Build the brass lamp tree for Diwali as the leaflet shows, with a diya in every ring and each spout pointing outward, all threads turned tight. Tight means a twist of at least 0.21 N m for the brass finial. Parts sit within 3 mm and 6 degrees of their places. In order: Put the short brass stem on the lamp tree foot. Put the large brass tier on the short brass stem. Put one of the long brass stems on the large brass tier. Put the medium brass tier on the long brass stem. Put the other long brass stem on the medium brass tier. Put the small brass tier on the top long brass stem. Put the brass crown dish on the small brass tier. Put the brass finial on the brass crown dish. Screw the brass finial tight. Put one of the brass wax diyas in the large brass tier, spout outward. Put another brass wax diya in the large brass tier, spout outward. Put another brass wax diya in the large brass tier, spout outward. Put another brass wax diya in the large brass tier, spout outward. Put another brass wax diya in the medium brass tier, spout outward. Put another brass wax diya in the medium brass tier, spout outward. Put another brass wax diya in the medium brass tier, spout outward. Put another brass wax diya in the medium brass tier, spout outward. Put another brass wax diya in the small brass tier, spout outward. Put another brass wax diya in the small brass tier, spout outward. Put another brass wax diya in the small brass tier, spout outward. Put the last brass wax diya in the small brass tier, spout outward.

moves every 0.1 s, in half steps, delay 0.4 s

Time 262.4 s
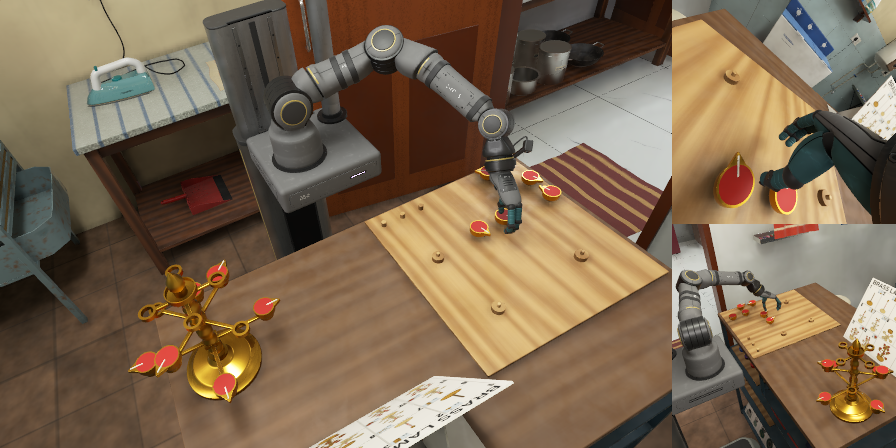C545 R575693426500600499507499400049t512508605i518570605m503570606e515622501

R518514593
R511518557
hold
hold
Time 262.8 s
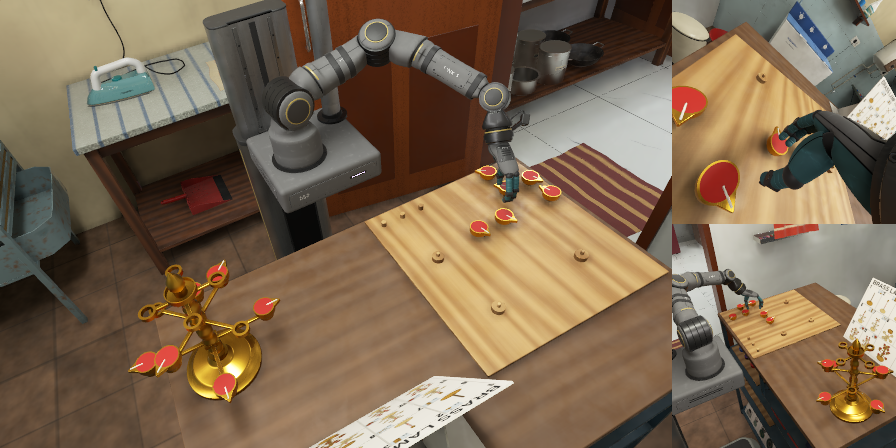C545 R579691449500600499507499400049t512508605i518570605m503570606e511623513

hold
hold
hold
hold
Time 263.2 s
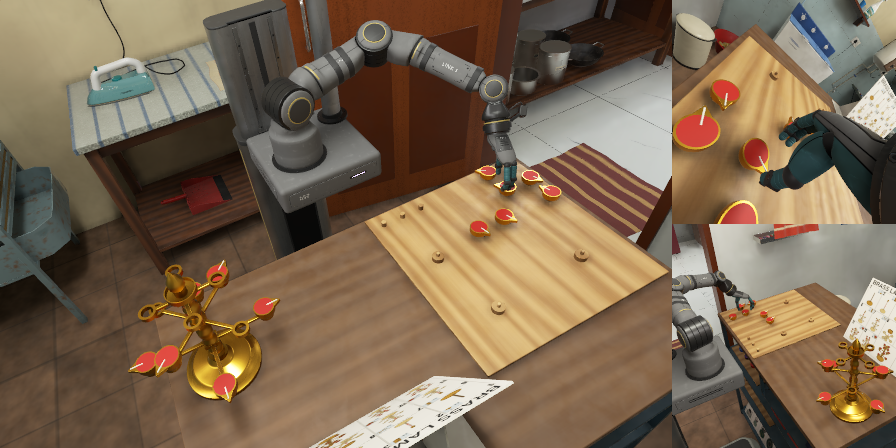C545 R581694459500600500507500400049t512508605i518570605m503570606e509626518

hold
R498498496
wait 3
R514512499
R527526501t500504500i500497500m500497500
R531540502t500506500i500495500m500495500
R525544500i500495500m500495500
